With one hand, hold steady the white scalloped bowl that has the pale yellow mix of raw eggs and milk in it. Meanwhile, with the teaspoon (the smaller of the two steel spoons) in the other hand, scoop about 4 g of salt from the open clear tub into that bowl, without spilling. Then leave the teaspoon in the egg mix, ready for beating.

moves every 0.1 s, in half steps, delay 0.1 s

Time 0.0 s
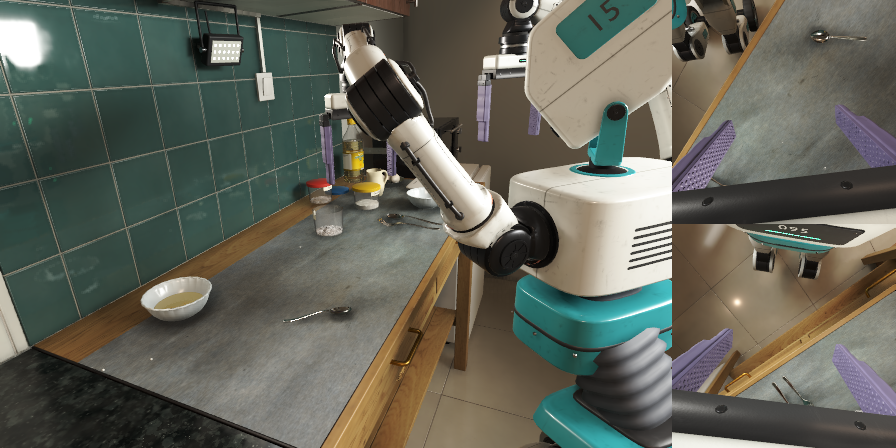C520 R594541492500600500406500467128e664501484 L509554468500600500406500467128e514510397

hold
R500496500 L500496500
R500486500e500486500 L500486500e500486500
R500472500e500470500 L500472500e500470500
R500458500e500460500 L500458500e500460500
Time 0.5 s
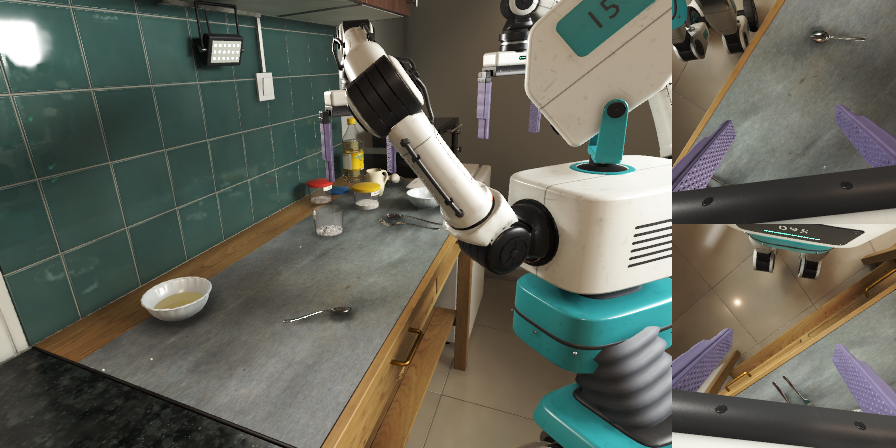C520 R594539492500600500406500467128e664500484 L509552468500600500406500467128e514509397

R500450500e496458499 L500450500e503456501
R500450500e496458499 L500450500e503456501
R500458500e500458500 L500456500e500458500
R500458500e500458500 L500458500e500458500
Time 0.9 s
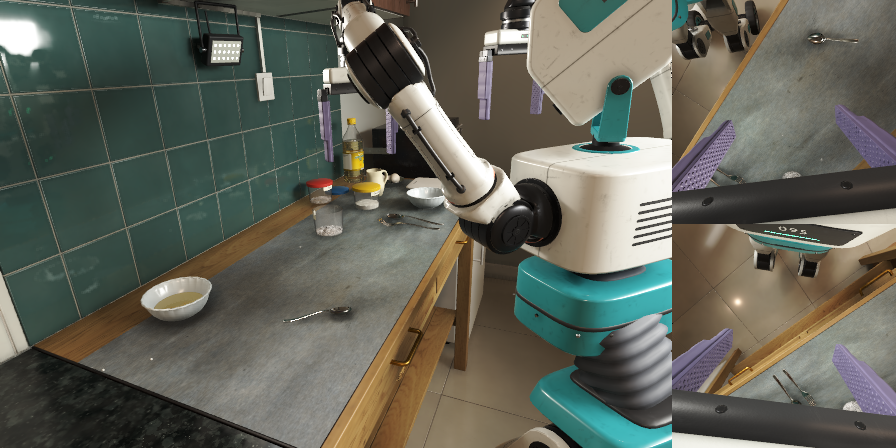C520 R594528492500600500406500467128e663491484 L509541468500600500406500467128e515500397

R500458500e500458500 L500460500e500458500
R500460500e500458500 L500460500e500460500
R500460500e500460500 L500460500e500460500
R500460500e500460500 L500460500e500460500
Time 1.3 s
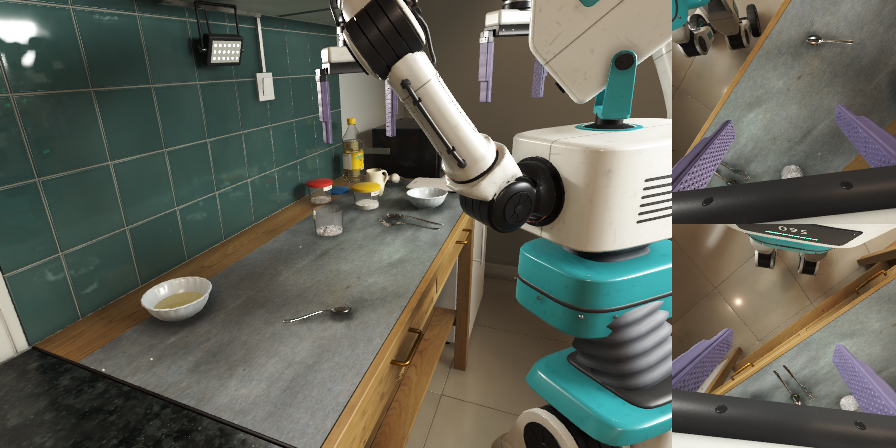C520 R594519492500600500406500467128e663482484 L509532468500600500406500467128e515491397

R500460500e500460500 L500460500e500460500
R500462500e500460500 L500462500e500460500
R500468500e503460501 L500468500e497462499
R500478500e505464503 L500478500e495468497
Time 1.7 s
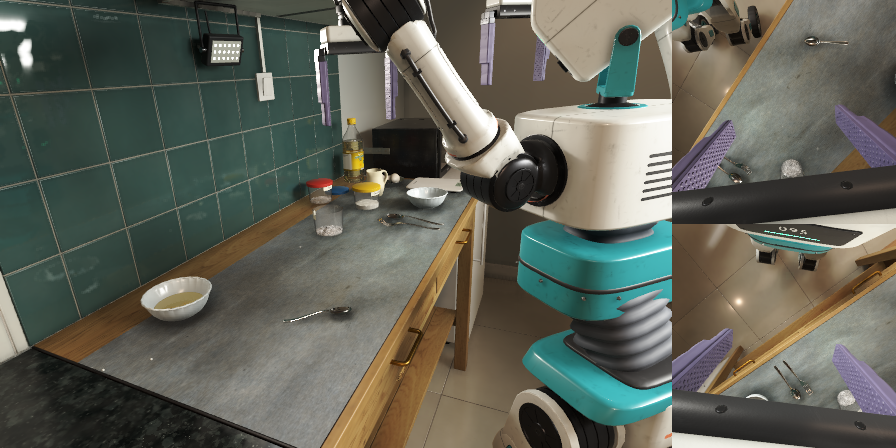C520 R594511492500600500406500467128e663473484 L509524468500600500406500467128e515482397

hold
hold
hold
hold
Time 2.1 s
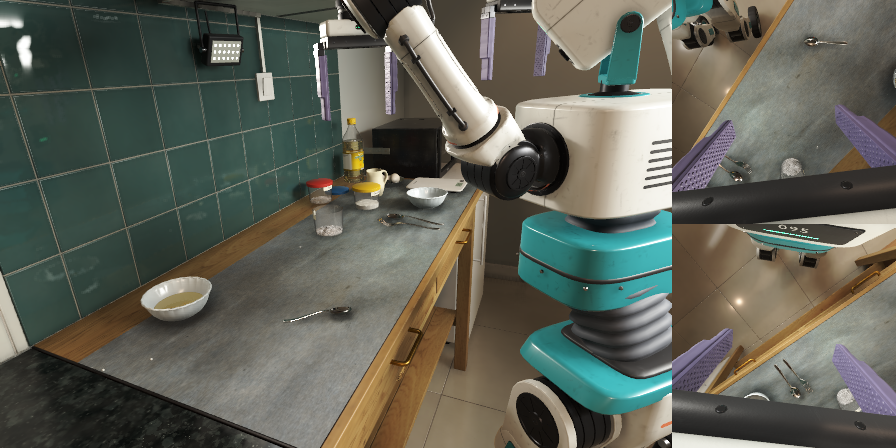C520 R594509492500600500406500467128e664469484 L509522468500600500406500467128e514478397

hold
L491508497501500502460e485510499
L477520495499502504460e471524495
L456538489498502507460e465532491
L440552484499502509500e471534482
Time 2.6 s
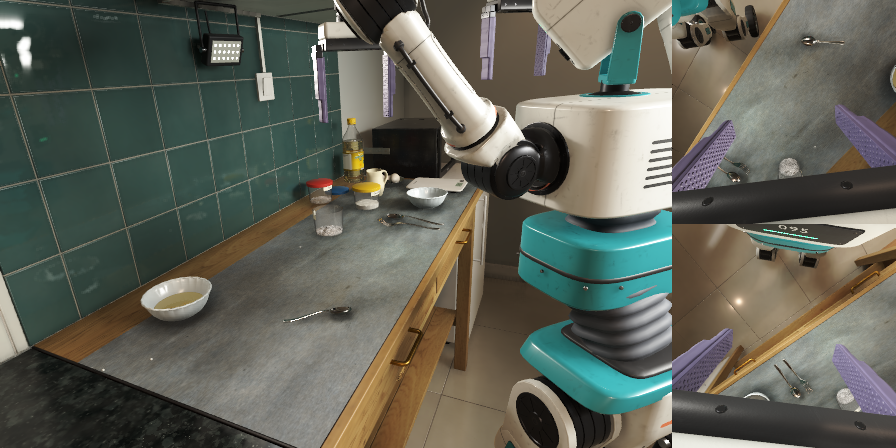C520 R594509492500600500406500467128e664469484 L507524467498600500405498468128e511481396

L428562480499504511500e477532476
L421566478497504511500e475534477
L418566477497504511500e472540478
L417568479498504513500
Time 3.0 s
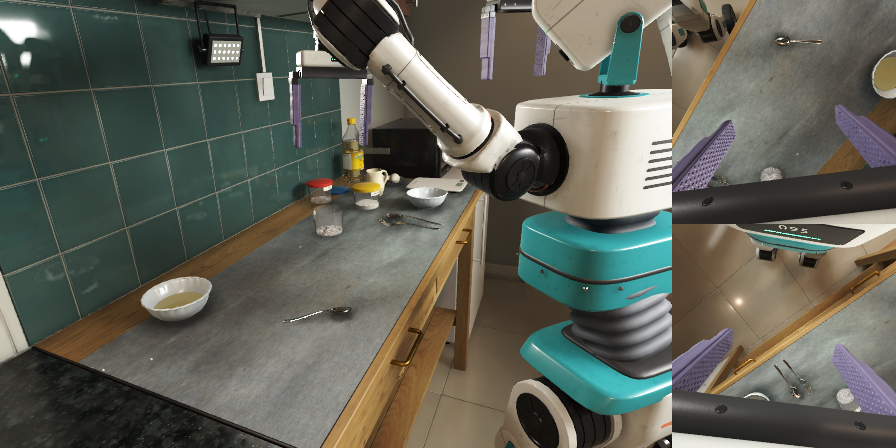C520 R594509492500600500406500467128e664469484 L492537464491600499405491470128e505488392

L417568479498504513460
L419566478498502513460
L419566478498502513469
L418568477497504511500
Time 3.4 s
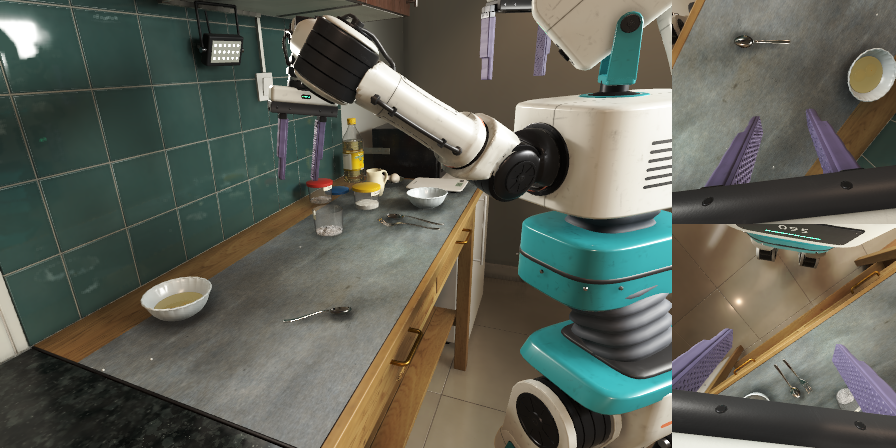C520 R594509492500600500406500467128e664469484 L473552459483598498405483473048e498499388

L419568478497504511500
L419570478496502514500e489532491
L421570478496502514500e489534491
L422570480498504513500e487538492
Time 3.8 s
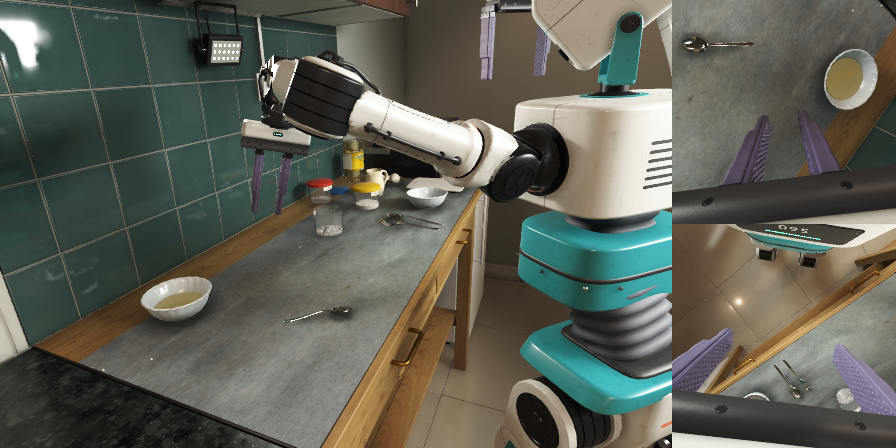C520 R594509492500600500406500467128e664469484 L456567454475597497406475476036e494508385

L422572480498504513500
L423572479496502514500
L430570481498502513500
L440564484497502511500
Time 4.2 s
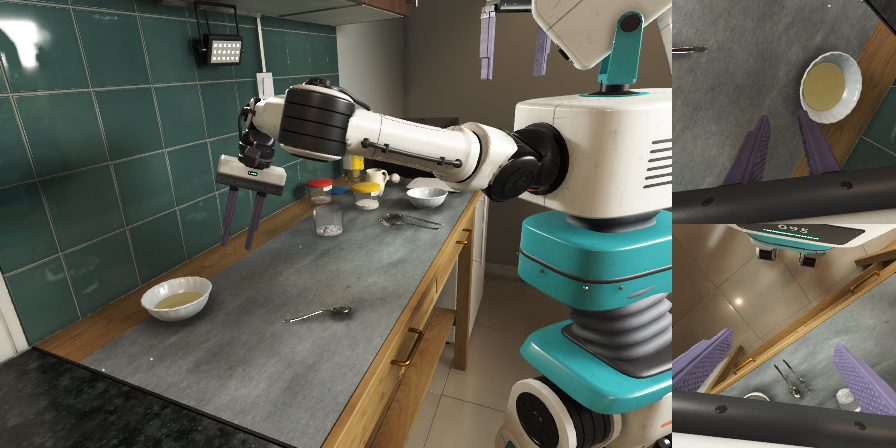C520 R594509492500600500406500467128e664468484 L439583450466594495408466479036e491516384

L456546487499502509500
L472530492500502506500
L486512496499500504500
hold
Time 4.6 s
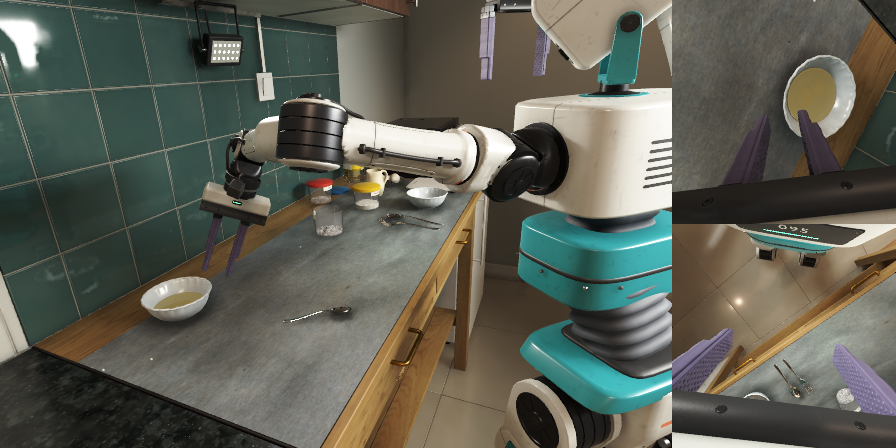C520 R594509492500600500406500467128e664469484 L429594448460592495410460481036e490519385

hold
L493512498
L486524496
L484536495
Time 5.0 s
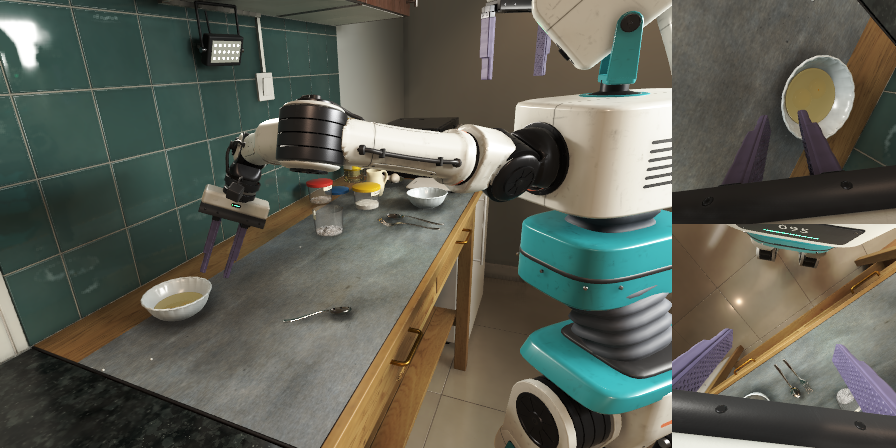C520 R594509492500600500406500467128e664469484 L428595447459591495411459481036e490520386

L484538495
L489530497
L491520499
L496514499
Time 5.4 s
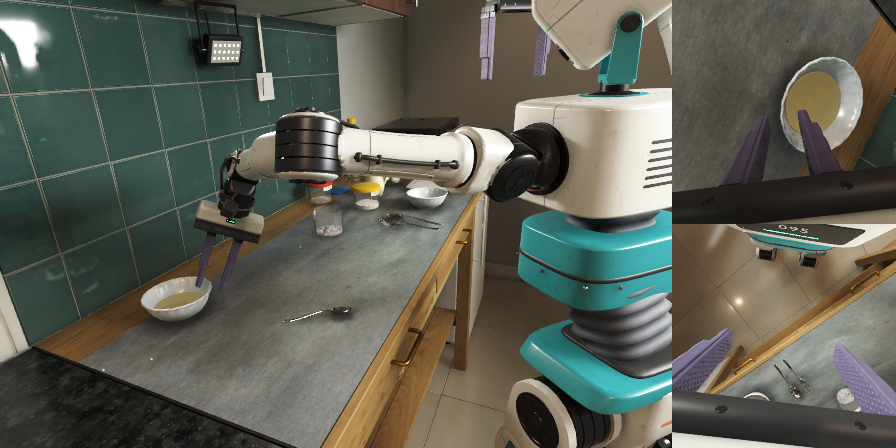C520 R594509492500600500406500467128e664469484 L425603446460591494411459481036e488524387

L498510501
hold
hold
L499500498500500500493
